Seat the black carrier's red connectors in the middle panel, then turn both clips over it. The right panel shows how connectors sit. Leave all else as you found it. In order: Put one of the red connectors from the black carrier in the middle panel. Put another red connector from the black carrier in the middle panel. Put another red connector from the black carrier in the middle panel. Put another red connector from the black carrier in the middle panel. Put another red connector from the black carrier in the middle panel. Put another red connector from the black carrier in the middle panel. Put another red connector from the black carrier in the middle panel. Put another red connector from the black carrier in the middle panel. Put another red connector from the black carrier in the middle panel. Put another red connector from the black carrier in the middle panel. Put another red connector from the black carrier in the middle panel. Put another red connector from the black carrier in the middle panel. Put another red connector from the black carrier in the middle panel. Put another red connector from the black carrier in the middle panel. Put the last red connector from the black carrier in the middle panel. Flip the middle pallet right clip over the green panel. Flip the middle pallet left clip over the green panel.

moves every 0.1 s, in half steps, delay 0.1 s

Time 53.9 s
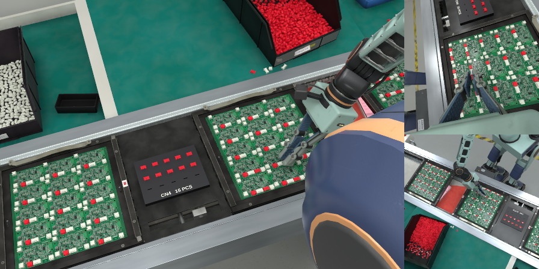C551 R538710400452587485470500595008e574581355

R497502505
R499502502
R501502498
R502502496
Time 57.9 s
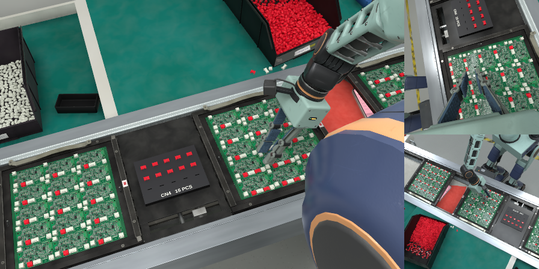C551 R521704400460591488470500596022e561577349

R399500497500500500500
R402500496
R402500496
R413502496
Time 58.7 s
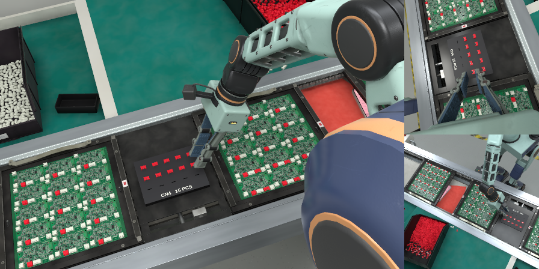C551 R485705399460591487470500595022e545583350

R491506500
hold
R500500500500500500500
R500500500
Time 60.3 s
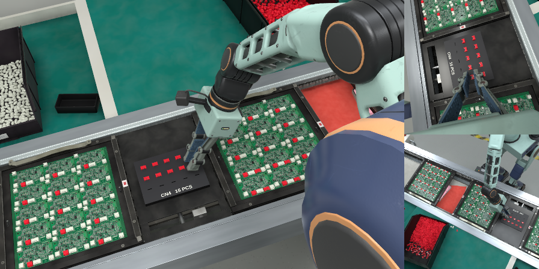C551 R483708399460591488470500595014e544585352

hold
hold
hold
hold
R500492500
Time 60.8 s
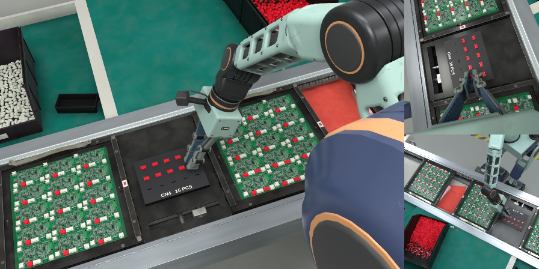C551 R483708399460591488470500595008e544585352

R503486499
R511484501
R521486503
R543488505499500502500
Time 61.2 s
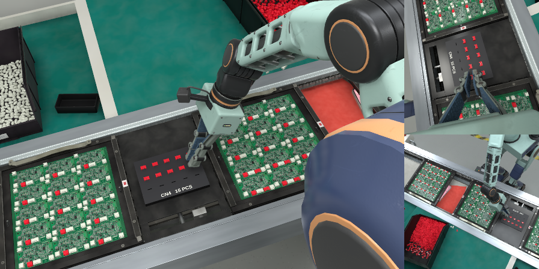C551 R485705399460591488470500595008e545583351

R565490506
R582496508498500504500
R588498509498500504500
R593500510498500504500
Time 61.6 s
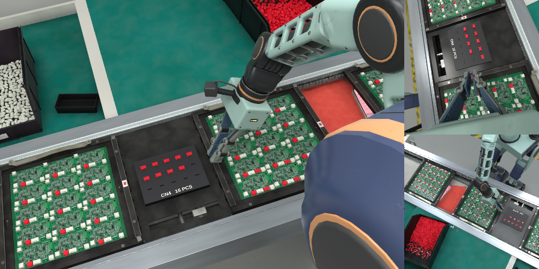C551 R502704401458590487470500596008e555580351

R594500508498500504500
R595500509498500504500
R594502511
R593502510498498504500
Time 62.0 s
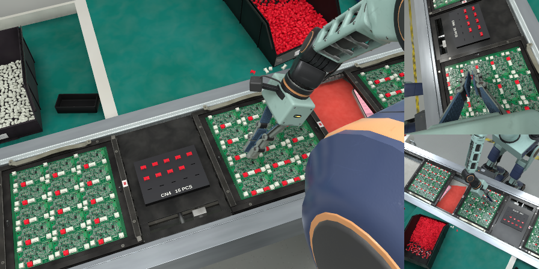C551 R523704402456589487471500596008e565579352

R593500510
R597500510498500504500
R591500509
R580504507499500502500
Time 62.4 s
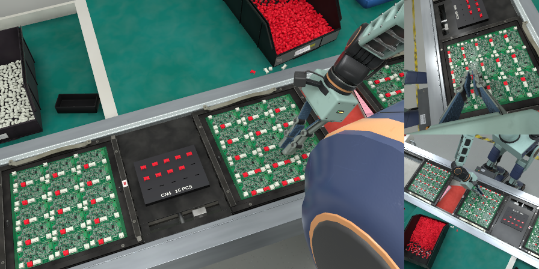C551 R543704404453587486470500595008e575579353

R567508507499500502500
R550514504499500502500
R535518503
R519516503
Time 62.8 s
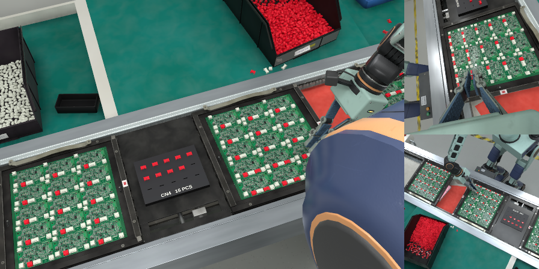C551 R554707405452586485470500595008e580582356

R508512502
hold
R500502500
hold
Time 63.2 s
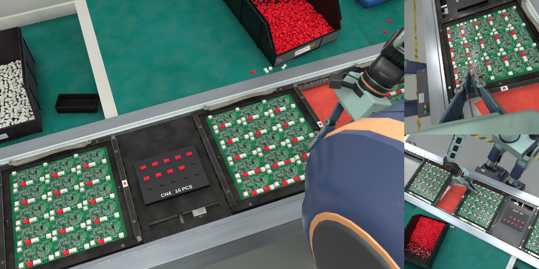C551 R556708405452587485470500595008e581583357

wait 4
R500504500
R502508501
R501510503
hold
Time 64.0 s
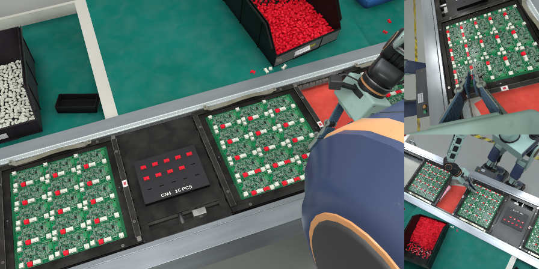C551 R556710405452587485470500595008e581584358

R499502502
R498504504
R499504506
R499504506
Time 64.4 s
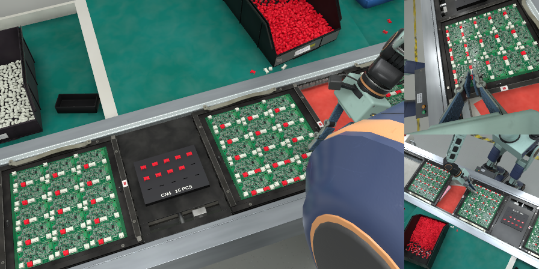C551 R556710406452586485470500595008e581584358

R498504504
R499502497
R500502496
R501502494
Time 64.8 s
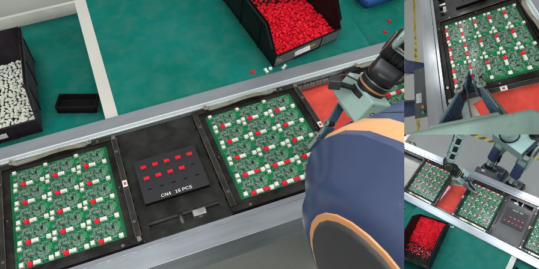C551 R556710406452587485470500595008e581584358

R504502497
R504502502
R504504502
R502504501499500497500
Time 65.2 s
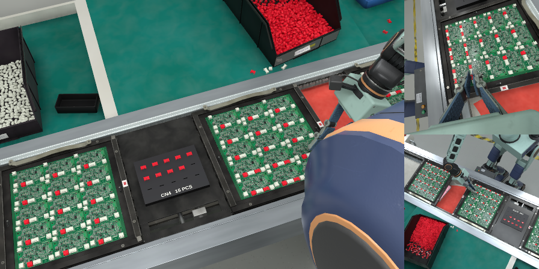C551 R556710406452586485470500595008e581584358

hold
hold
hold
R498500499503500495500
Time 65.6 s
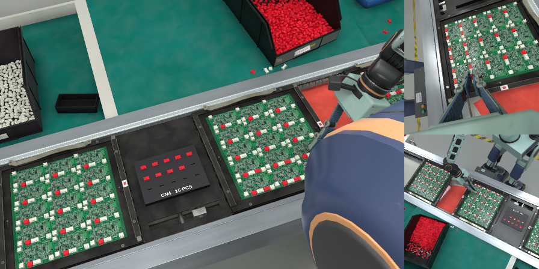C551 R556710406453587485470500595008e581584358

R496502500503500490500
R496502500503500490500
R496502498502500492500
hold
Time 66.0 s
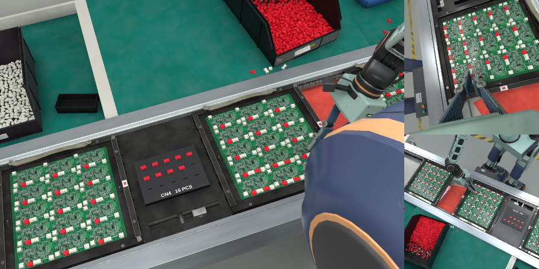C551 R555710406459590487470500595008e577582356

R498502499501500498500
hold
hold
R500500500
R500500500500500500510
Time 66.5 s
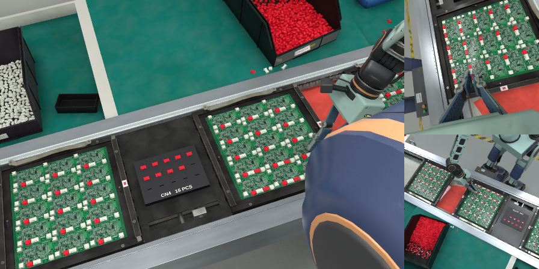C551 R555710405460591488470500595008e577582356

hold
hold
hold
R500500500
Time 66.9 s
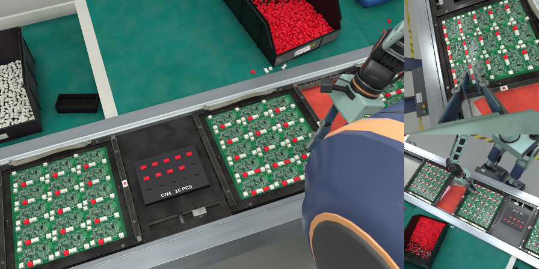C551 R555710405460591488470500595018e577581356

R500496500
hold
R500496500
hold
hold
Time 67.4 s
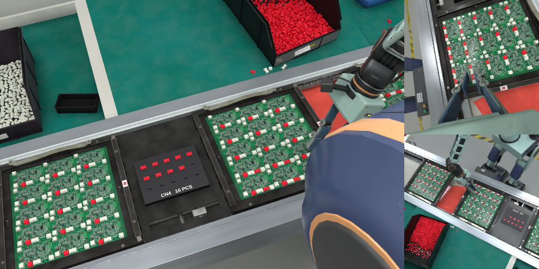C551 R555710405460591488470500595018e577581355

hold
R489488499500500500504
R474476497
R451472494
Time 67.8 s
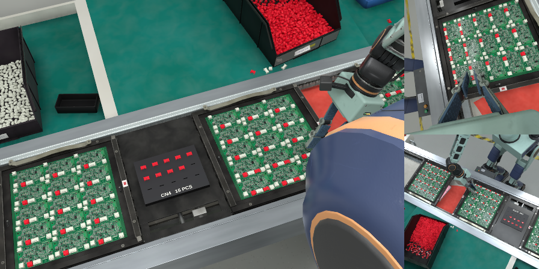C551 R553707405460591488470500596022e576580354

R432478490
R413488489
R402496488
R398500487
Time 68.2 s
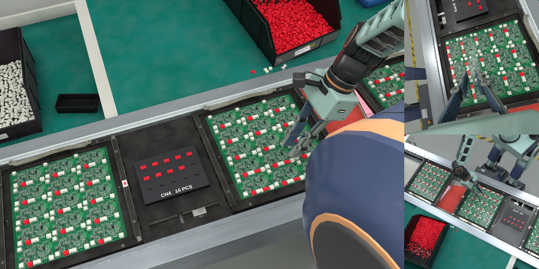C551 R535704403460591488470500595022e568577351

R398500487
R398500487500500500500
R397500489
R398500487
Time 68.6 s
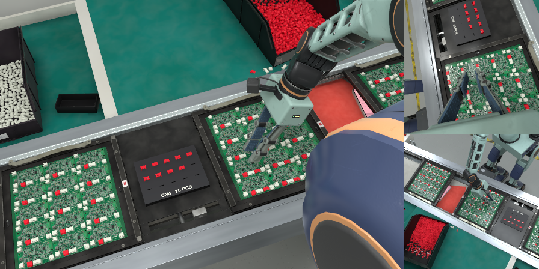C551 R513704401460591487470500595022e559578350

R398500487
R398500487
R398500487500500500500
R410500490
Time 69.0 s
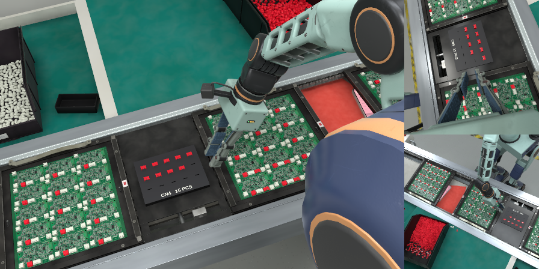C551 R490704399461591487470500595022e548581350

R425502491
R448504495
R463506496
R480506498
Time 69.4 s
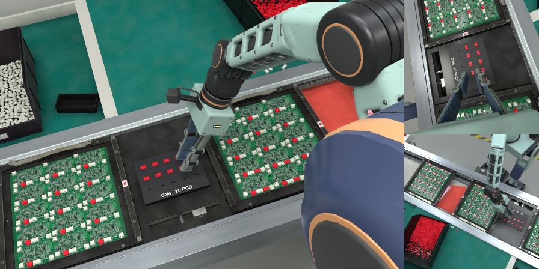C551 R478705397461591487470500595022e541584350

R490506497
R498504499
R500502500
hold
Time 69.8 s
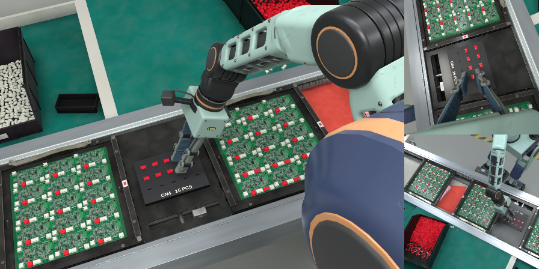C551 R476706397460591487470500595022e541585350

R500500500
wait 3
R501506498500500500492
R501514498
R500514500
R500508500
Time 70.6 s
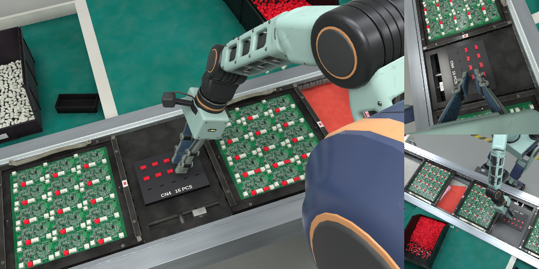C551 R476708397460591487470500595014e541586351

R500502500
hold
R500500500500500500492
hold
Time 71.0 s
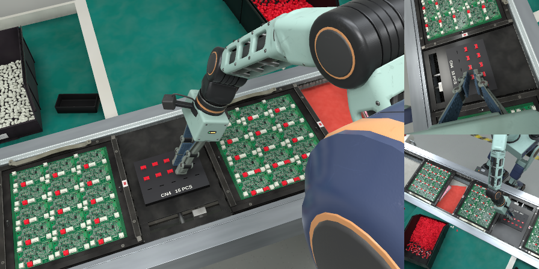C551 R476708397460591487470500595014e541586351

hold
hold
hold
hold
R500492500
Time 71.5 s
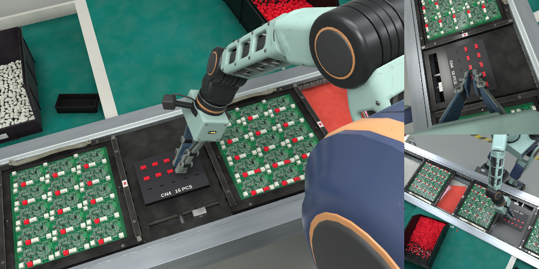C551 R476708397460591487470500595008e541586351

R502486501
R510484503
R522486505
R542490511499500502500
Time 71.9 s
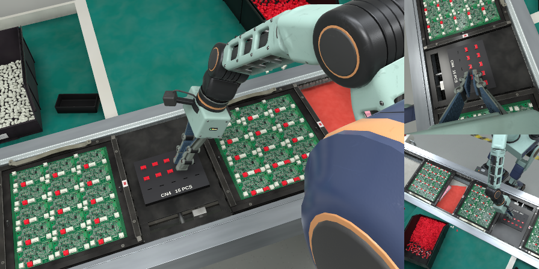C551 R479705397460591488470500595008e542584350

R560492515499500506500
R576496519499500506500
R586498522497500505500
R590500522497500505500
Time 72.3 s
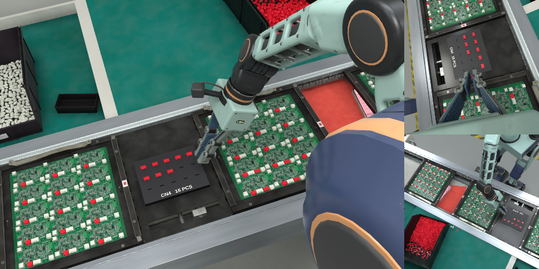C551 R494704401457589487470500595008e552582352

R590500522497500505500
R579504518497500505500
R566508518497500505500
R548514512
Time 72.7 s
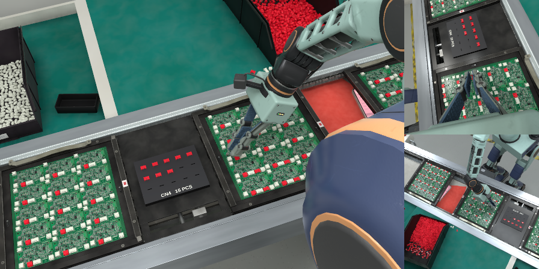C551 R512705405453587485471500596008e562582355

R532516508499500502500
R516516504
R508512502
R502506501
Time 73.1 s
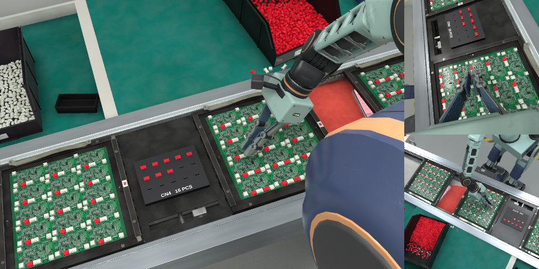C551 R517708406452586485470500596008e565584358

hold
hold
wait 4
R500504500
R499508502
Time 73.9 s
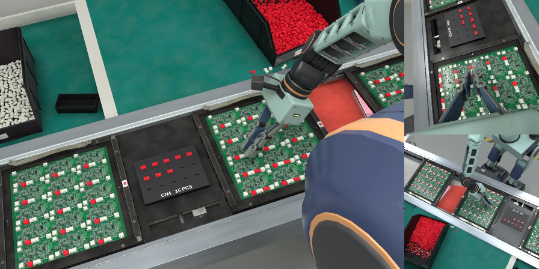C551 R517708406452586485471500596008e565584358

R499508502
R500506500
R499504502
hold
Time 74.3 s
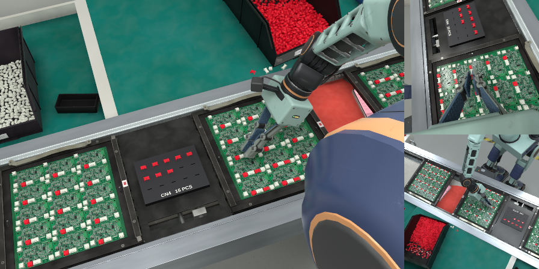C551 R516710406452586485471500596008e565585359

R497504505
hold
R499504502
R501502498
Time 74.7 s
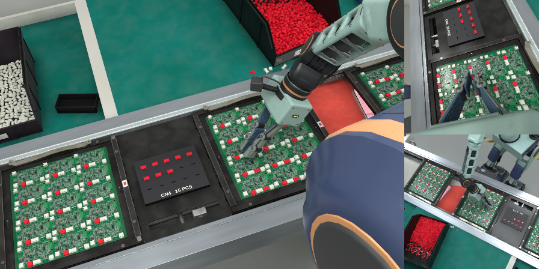C551 R516710407452586485470500596008e564585359

R502502496
R503502495
R504502497
R504502502
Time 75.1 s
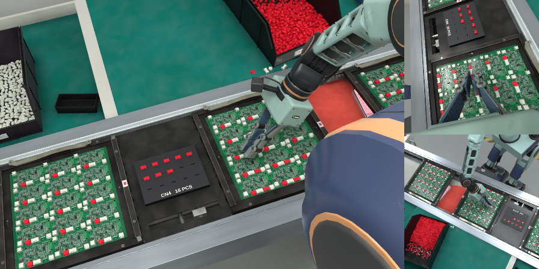C551 R517710406452586485471500596008e565585359

hold
R502504501501500498500
hold
R500500500501500498500
